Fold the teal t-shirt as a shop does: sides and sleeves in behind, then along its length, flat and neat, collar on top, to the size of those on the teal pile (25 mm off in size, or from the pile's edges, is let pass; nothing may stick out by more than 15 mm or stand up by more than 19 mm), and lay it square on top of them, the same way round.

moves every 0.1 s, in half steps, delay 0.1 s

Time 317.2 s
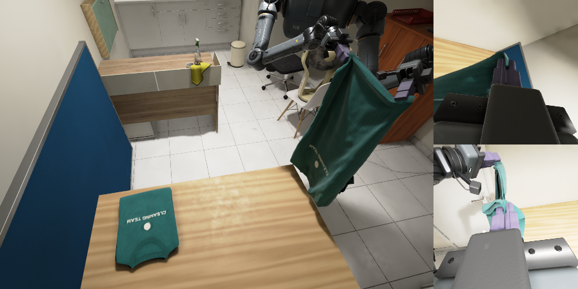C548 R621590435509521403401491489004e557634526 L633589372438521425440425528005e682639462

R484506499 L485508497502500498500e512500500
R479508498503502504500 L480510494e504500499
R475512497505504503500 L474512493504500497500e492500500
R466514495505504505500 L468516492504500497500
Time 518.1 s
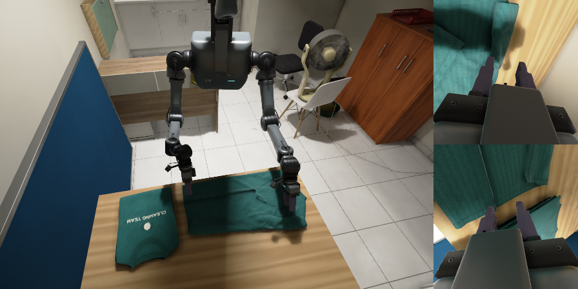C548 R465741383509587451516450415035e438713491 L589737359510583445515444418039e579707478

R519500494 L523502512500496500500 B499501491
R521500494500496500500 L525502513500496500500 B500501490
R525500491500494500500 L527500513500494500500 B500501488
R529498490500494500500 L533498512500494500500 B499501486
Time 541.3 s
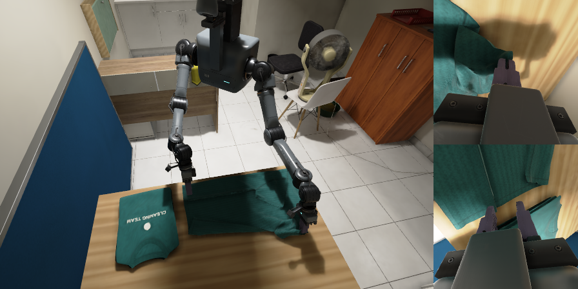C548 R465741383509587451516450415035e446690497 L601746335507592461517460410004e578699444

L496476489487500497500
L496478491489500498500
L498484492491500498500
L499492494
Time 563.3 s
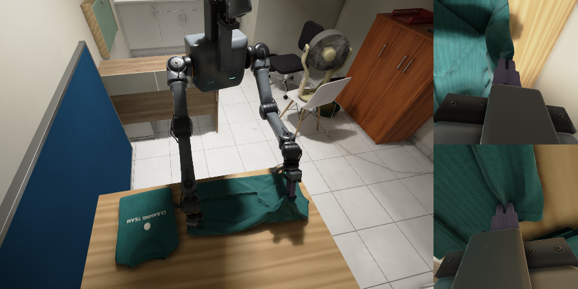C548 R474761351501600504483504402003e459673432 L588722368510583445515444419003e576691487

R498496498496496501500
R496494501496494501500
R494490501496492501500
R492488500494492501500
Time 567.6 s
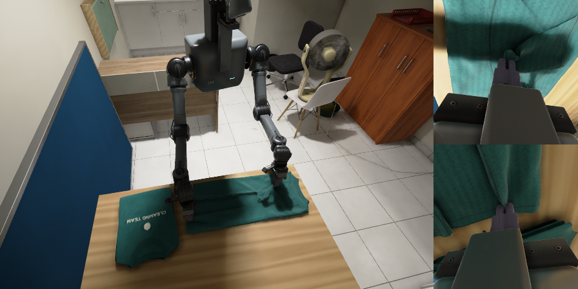C548 R466758355503599483514483402003e452703454 L583753400504598479518479404003e571707501

hold
hold
L500504502502500500500
R500502500 L500508502
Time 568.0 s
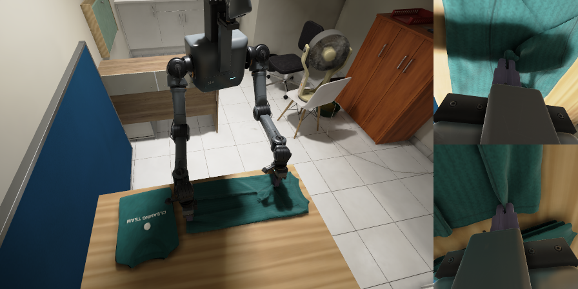C548 R466758355503599483515483403003e452703454 L583753400504598479518479404003e571707501

R500504500 L500510500502500502500
R498504500 L500512500
R498504500 L498512500
R498504502500500500515 L498510502502500500515
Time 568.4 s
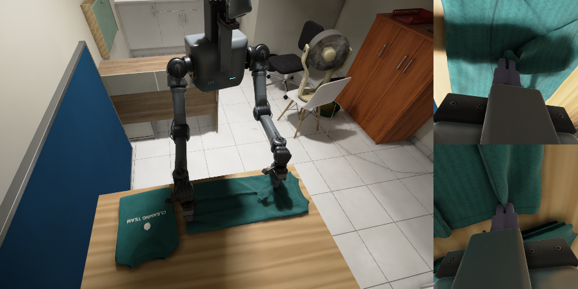C548 R466759355503599483515483403003e452703454 L583755400503598481518480404003e571706501

R499504506 L499508506
R500500508500500500533 L500504510504500501533
R497498515 L497504515507500503500
R497496517 L495500515508500500500
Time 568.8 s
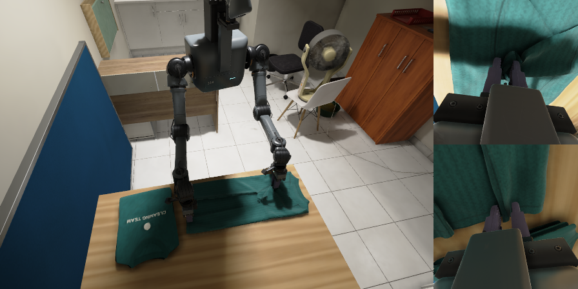C548 R466759357503599483515483403028e451704455 L583757402503599483518483403025e571706501

R498498513 L497500513508500500500
R499500506504500501500
R500500502 L498500502502500502500
R500498500 L496500503
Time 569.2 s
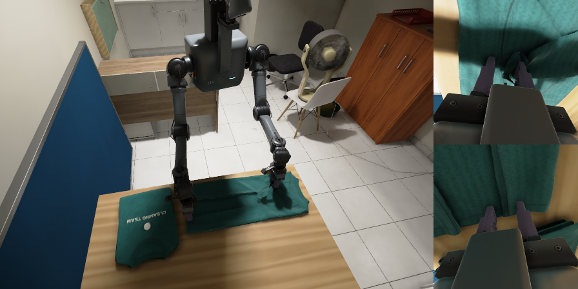C548 R466759359502599485515484402036e451706457 L582757404502599488518487402036e571706501

R497500507 L491500508502500500500
R498500511502500500500 L488502513502500500500
R498500513 L484502513504500501500
R497500513502500502500 L480502512504500501500
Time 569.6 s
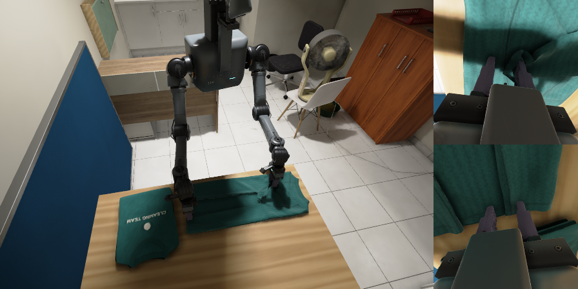C548 R465759361502599485515485402036e452706457 L580757406502599489518489402036e570707502

R497500513 L477502509504500501500
R497498513502500502500 L476502505504500501500
R497498513504500499500 L477500499
R498498509504500499500 L478498494502500500500
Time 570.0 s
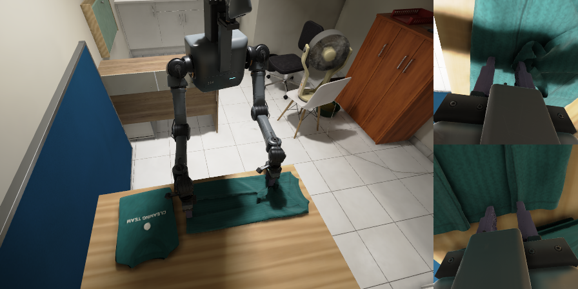C548 R465758364502599487515487402036e451708459 L575757408501600492518492402036e568708502

R499498506 L476500493
R499498506502500502500 L473500489502500502500
R499498506 L473500489502500502500
R498496502498500500500 L473500487
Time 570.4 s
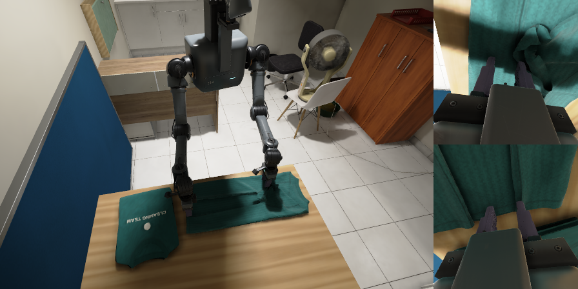C548 R464758365501599489515489402036e452708460 L570757406501600494518494402036e566706500

R498492502496498499500 L473500487
R498490502496498499500 L473500489
R498490502496498499500 L473500489
R498486500496498499500 L473498487
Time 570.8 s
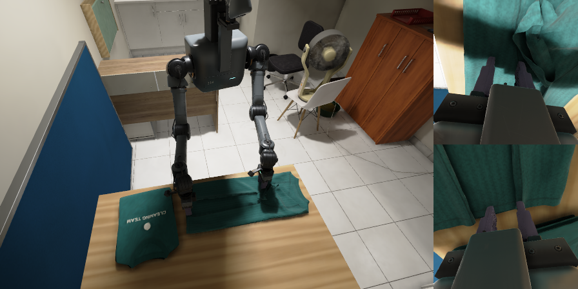C548 R464756366502599486516486402036e452709462 L564757404501600494518494402036e564704498

R496484501496498499500 L473496489
R496484501496500499500 L474496491498500498500
R496486503496500499500 L474496495496500499500
R496484501496498499500 L475494497494500499500
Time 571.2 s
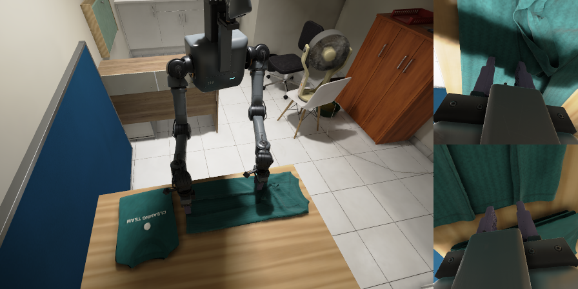C548 R463753366503598483516483403036e452711464 L558756401502600493518493402036e562702496

R496484499496498499500 L478488500492500500500
R496484499496498499500 L478482502487500498500
R496486499494498499500 L477476507487500497500
R496486501492500500500 L476474511489500496500
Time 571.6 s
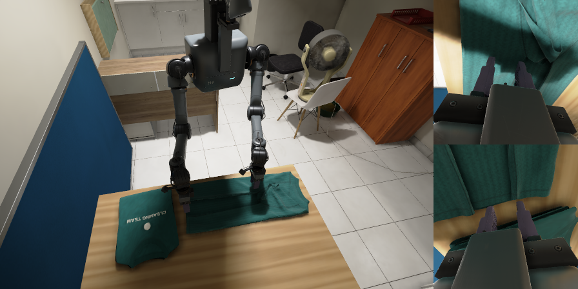C548 R462749366504598479518479404036e452711465 L553753402503599485518485403036e560705499

R496486499492500500500 L477474509489500498500
R495486497494500499500 L477472507487500498500
R495484495493500497500 L475474505487500498500
R493484495491500498500 L472476504485500497500
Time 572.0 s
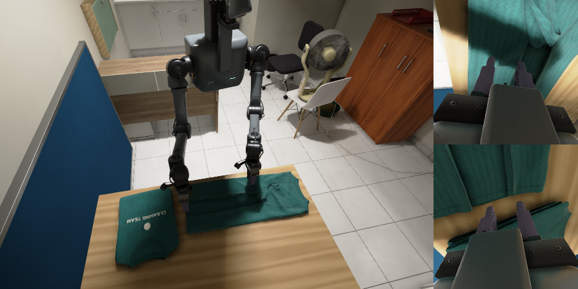C548 R461746365505596474518473405036e452713467 L547747404505597476518476405036e561709504

R493484495491500498500 L470478504485500497500
R493486495494500499500 L470476504487500497500
R493486493494500499500 L470476502487500497500
R491484494492500500500 L470478502485500499500
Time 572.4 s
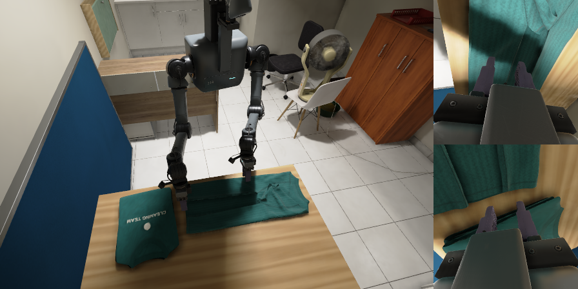C548 R460743364506595468517468407036e452713468 L541742405507594466517465408036e562711507

R493488495494500499500 L472480502487500498500
R495490497496500499500 L478484502491500498500
R497492495496500499500 L486488501494500499500
R497494496 L490492500
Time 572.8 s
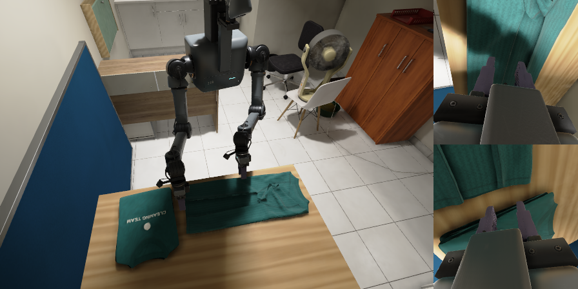C548 R458740363506593464517463409036e452714469 L535738405508590458517457411036e565712508

hold
hold
hold
L505500497500502498500
L513498495502506498503
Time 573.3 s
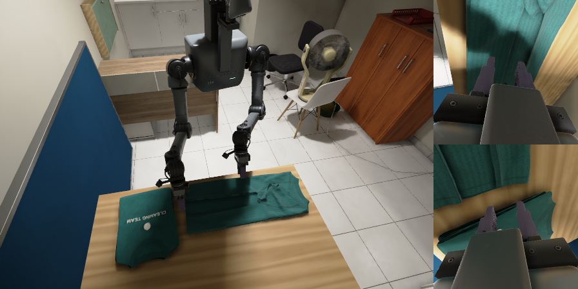C548 R458739363507593463517463409036e452714469 L534737405508590457517457411036e565712509

L525498493503508495500
L533498491505510495507
L544498487507514493500
L552498483509518492512
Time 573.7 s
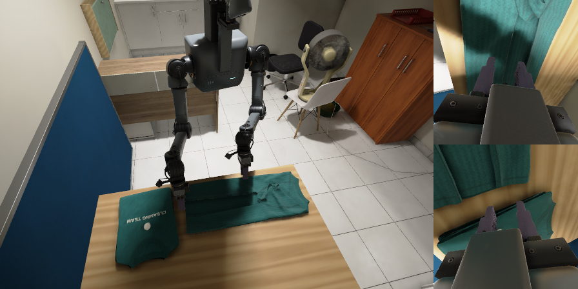C548 R458739363507593463517463409036e452714469 L539737404508591459510458410036e565712508

L557498480510520490500
L557498480510520490504
L558498482510520490500
L554498483510522488505
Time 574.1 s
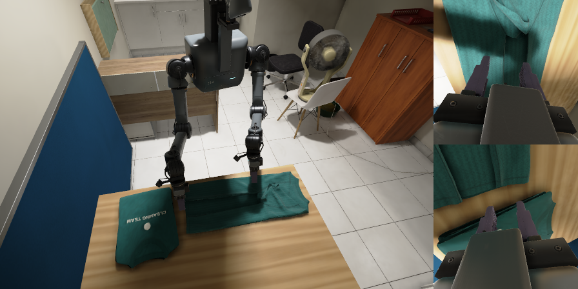C548 R458739363507593463517463409036e452714469 L551736399509593464494465407052e566709504

L549500482510522488500
L549500480510520490504
L547500480510520490500
L545500481510522490505e518470468
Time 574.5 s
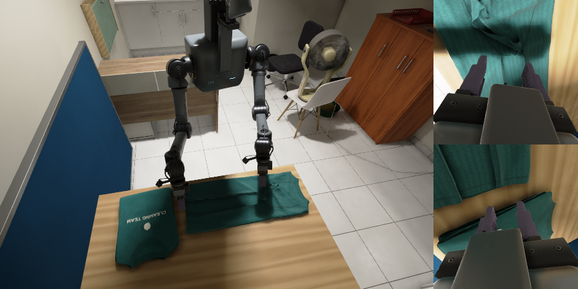C548 R458739363507593463517463409036e452714469 L563736395512595470475473407061e568705499

L543504479511522492500
L544508477511520494505
L542516477511522494500
R500500500 L542520477509522494505
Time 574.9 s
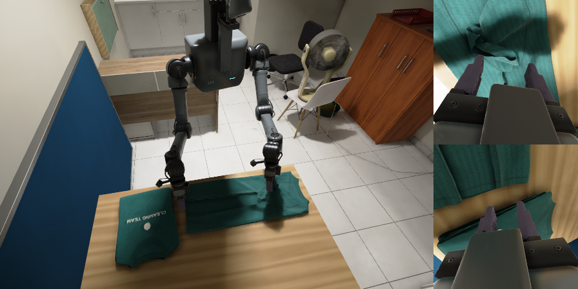C548 R458739363507593463517463409036e452714469 L573737390514596476459483410071e572698492

L539522480509520494500
L533524483511522494504
L524524487509522494500
L514522491507518494500
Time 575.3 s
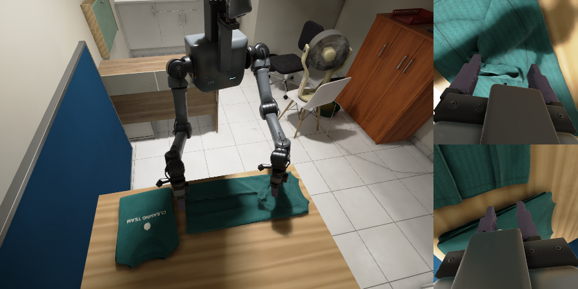C548 R458739363507593463517463409036e452714469 L581742386515597481443493418080e576689485

L507524496505512497500
L504524497504506499500
L504524499504504499500
L504524499502504500500
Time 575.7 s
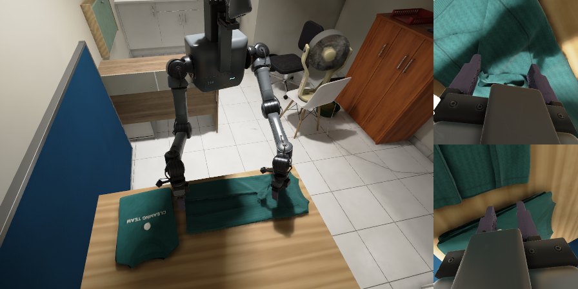C548 R458739363507593463517463409036e452714469 L583748384515598484435498424080e577684481

L502526500502504500500
L502526500
L502520500
L500514500500502500500
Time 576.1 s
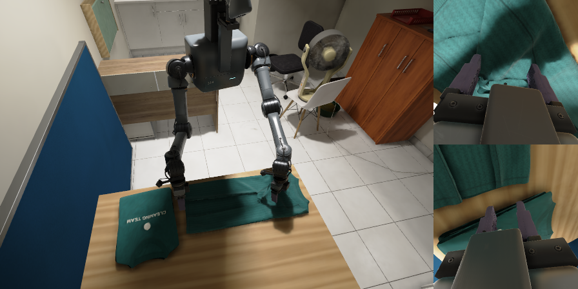C548 R458739363507593463517463409036e452714469 L584754384515598486433499426080e576680479

L500512500502502500500
L500508498
L496504501
L495502505
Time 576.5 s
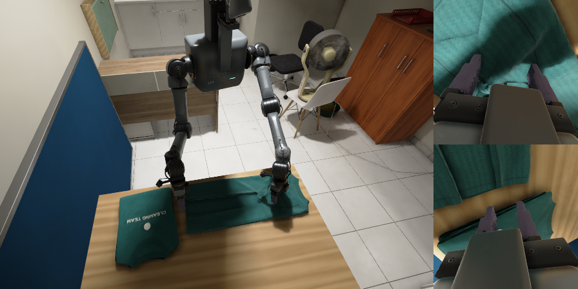C548 R458739363507593463517463409036e452714469 L584756384515598486433500426080e575678478

L493502507500500498500
L490502510500500498503
L484502513498500498500
L481502516498500498505
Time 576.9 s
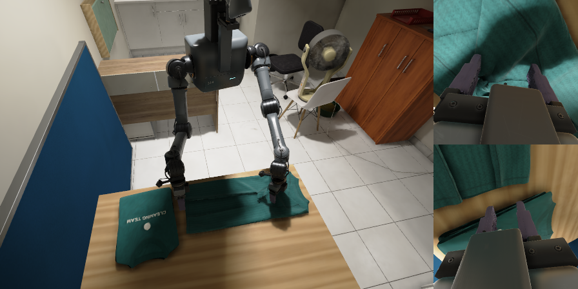C548 R458739363507593463517463409036e452714469 L583757385516598486433500426080e575682480

L481504518
L481504516500500498506
L482502514498500498500
L480502514498500498500
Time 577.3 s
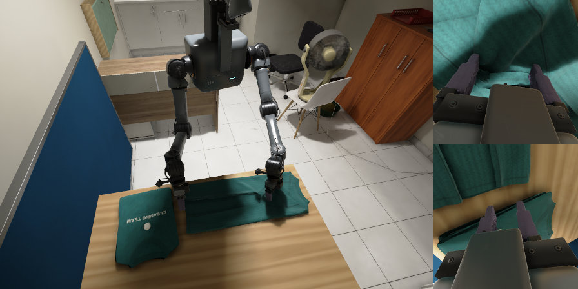C548 R458739363507593463517463409036e452714469 L578757389518597485432500426086e575690486

L483504516
L483504516500502498504
L484504513498502498500
L484504513498502498500
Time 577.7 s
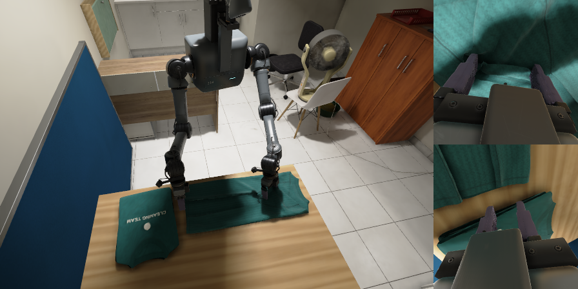C548 R458739363507593463517463409036e452714469 L574758393519597483432500427090e575695490

L486504513500502498500
L484502513500502498500
L484500513
L486502513500500498503
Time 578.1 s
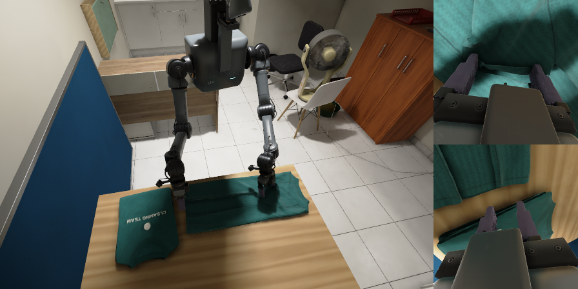C548 R458739363507593463517463409036e452714469 L571758396520596482431500428090e575699493

L486502513
L486500511498502498504
L486502511
L486502513500502498500
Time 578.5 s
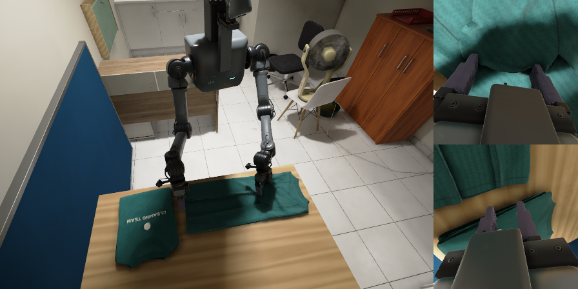C548 R458739363507593463517463409036e452714469 L568758398521596480430500428091e574702496

L488498513
L488494513500500498500
L488490511
L488486511500500498500
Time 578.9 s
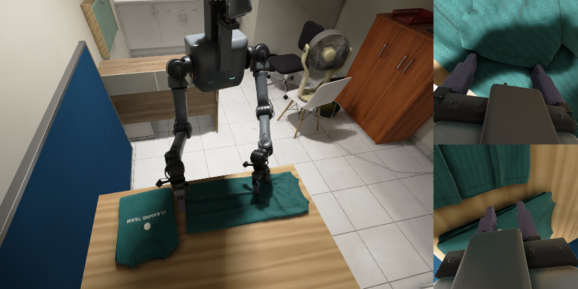C548 R458739363507593463517463409036e452714469 L565758401522595480430501429094e574704499

L486482511498500498500
L484480511498500498495
L482480510496500501500
L479478506494500501500
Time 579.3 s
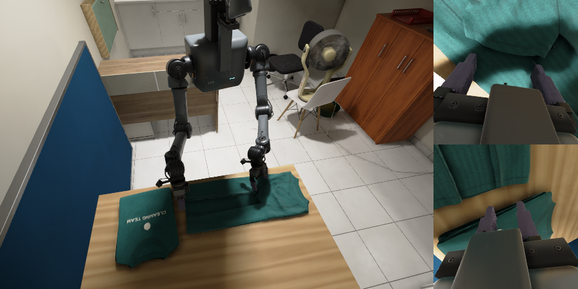C548 R458739363507593463517463409036e452714469 L562754404523595478430501429094e573706501

L475474507494500501500
L473470506494502499500
L471468506494502499495
L471470506494500501500
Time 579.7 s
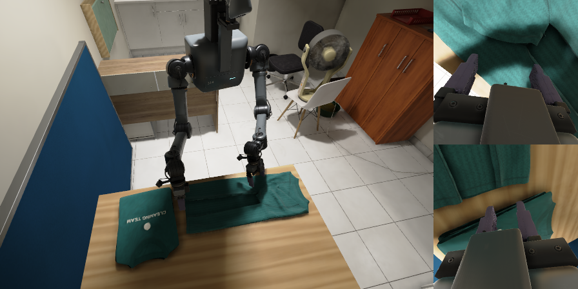C548 R458739363507593463517463409036e452714469 L556748405522594474429497429089e572708504

L472472504496500501495
L478476502496500501500
L484482501498500500495
L490490500
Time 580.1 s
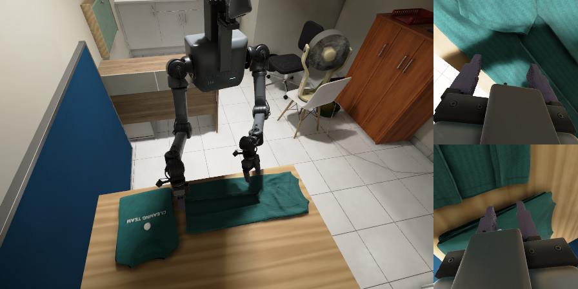C548 R458739363507593463517463409036e452714469 L551742407522593470429494429079e570709504

L496494499498500500496
hold
hold
hold
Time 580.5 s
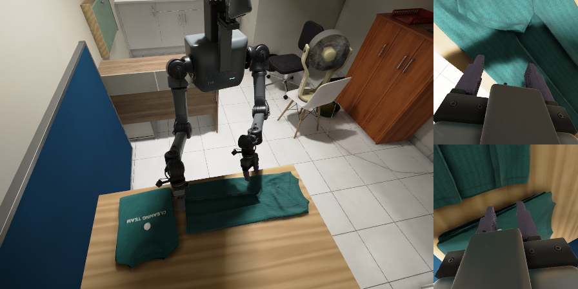C548 R458739363507593463517463409036e452714469 L549741407522593469429493430070e570709504

R500500500500502498500 L497500496500502500500
R500500502499506496500 L497500495
R499500506501508494500 L494498491500504500500
R500502508500512492500 L491498487498506500496
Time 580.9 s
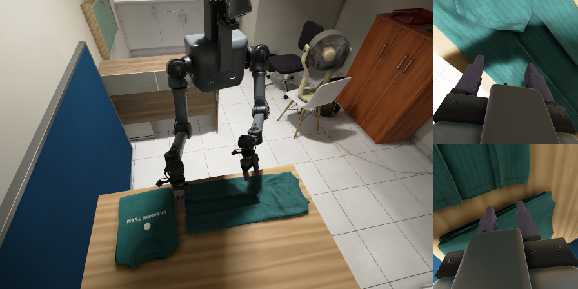C548 R458739363507593463515462409036e452714470 L549741406521593469429493430070e570709504

R502502508502516489500 L491498484496506501500
R500502510502520487500 L490500480496508501495
R498502513501524485500 L487498474496510501500
R499504516503526483500 L484496471496510501500
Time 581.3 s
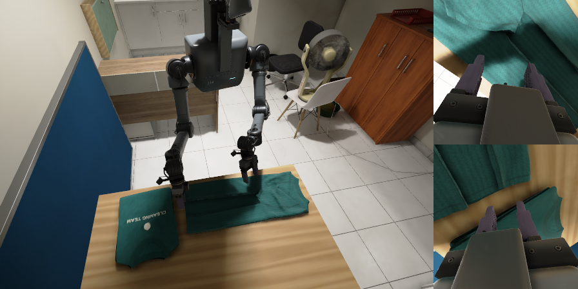C548 R458740365510592463501462407036e455715472 L547740402519592466425492434070e569707502

R499504516503528483500 L482498471496512501496e501480475
R501502516502528481500 L482498471494512501500e501480477
R501502514502528481500 L483496469494512501500
R499504516502528481500 L483496469496512501495
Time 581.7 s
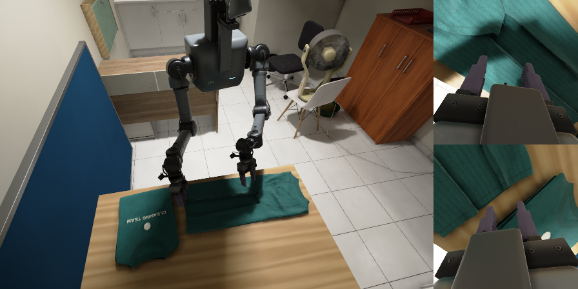C548 R458740369515591461476465409036e459716476 L543740396516591462420489441061e569703497

R497502517503528483500 L481498469496512501500
R499502516503528483500 L482496471494512501497
R501502516502530481500 L484496471494512501500
R501504516502530481500 L484498471496512501500
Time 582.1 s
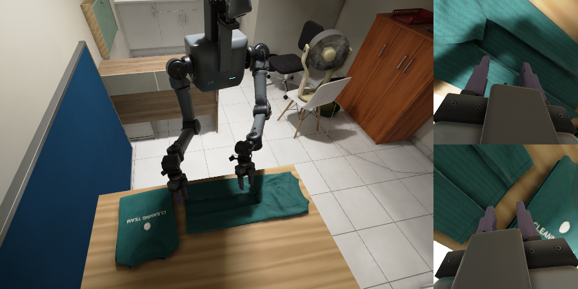C548 R458741372519589459452472417036e464717480 L539739389512590457415487449053e569699493

R499504515502528481500 L481498469496512501500
R497502515503526483500 L482496471494510501500
R500500508500516490500 L491496484496506501500
L497500496500502500497
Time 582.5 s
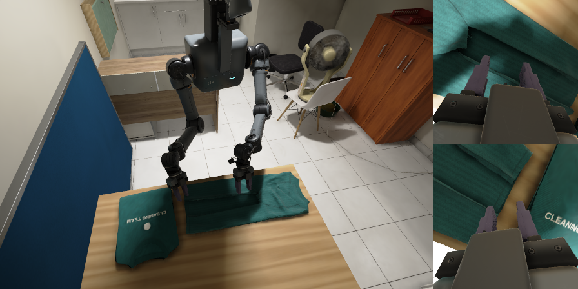C548 R458741376522587456432482429036e469717484 L535739382507588453411484457053e568695489

L500500500500500500500
hold
R500500500
Re492500489
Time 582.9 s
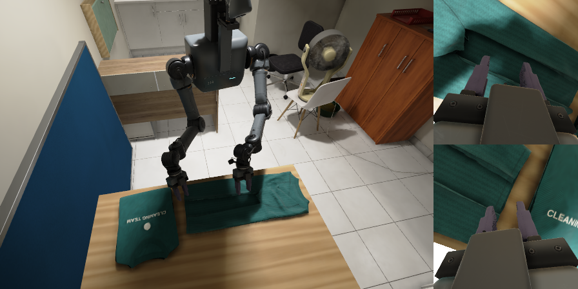C548 R458742376522587455430482431036e470717485 L535738382507588453411484458050e568695488

R500500502502502500500 L500500498
R498502509502512491500 L491500486498506500500
R498502513501520485500 L485498477496510501500
R504502509502516489500e509498504 L492498483498506500497
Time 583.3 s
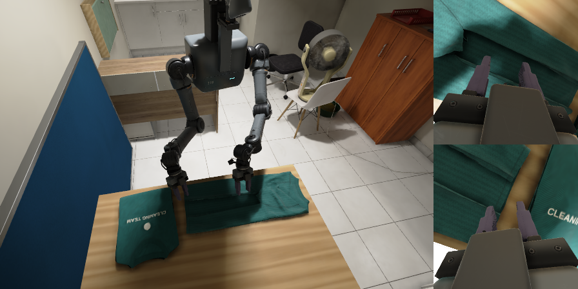C548 R457742377522587455427484434036e470717484 L534739380506588452410484460050e567694487

Re494498493
Re491498487
R498500500e493498485
Re491498486
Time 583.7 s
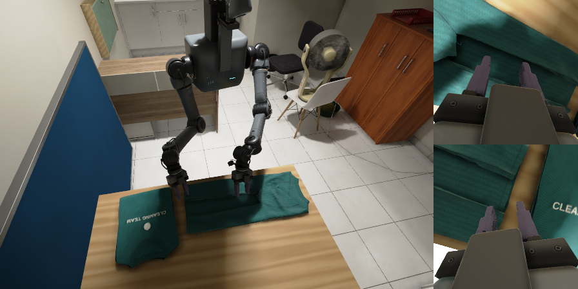C548 R458742378523586454422488439036e470717484 L533738378504587451409483462050e566692486

Re489498484
R500500502499502496500e491498486 L497500496498502500500
R499502506500514490500 L491498486496506501500
R501502514503524485500 L487496474496510501495
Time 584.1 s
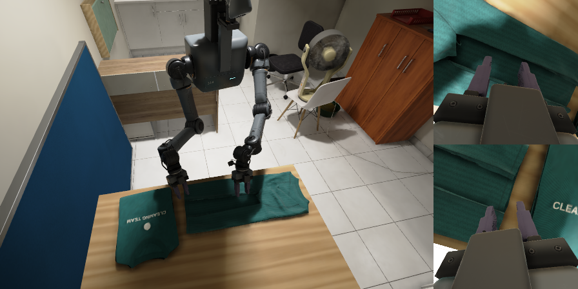C548 R458742378523585453421489440036e467717481 L532738378504587451409483463047e567692486

R502502518502526481500 L484496471496512501500
R501502514500526482500 L484498473496510501500
Re494506509 L491498484
R498502502502504498500e478504492
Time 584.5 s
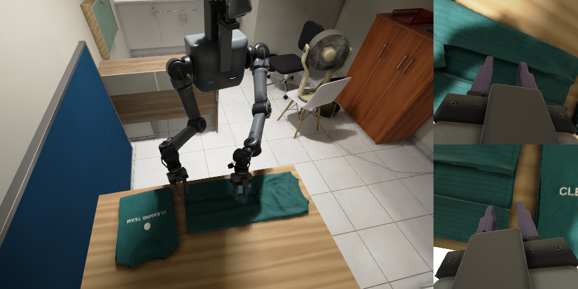C548 R458742381525583450410500456036e471717486 L529738372499585448406481471042e564687482

Re477502488
R500500500e478502490 L498500498500502500497
R502502508501510494500e489506504 L494500491498506500500
R500502512501522485500e498508521 L487498478496508501500
